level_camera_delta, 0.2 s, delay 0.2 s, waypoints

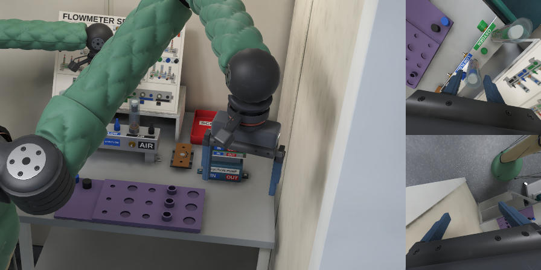R 114 707 958, 0 100 0, -96 0 28, 110. L -249 1065 1824, 0 100 0, -35 0 94, 48. Base. Camera 1272, 4 54 84, 100 -7 0

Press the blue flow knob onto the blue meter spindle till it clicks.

R500500499500500500500 L490440470496473500500 B500500500
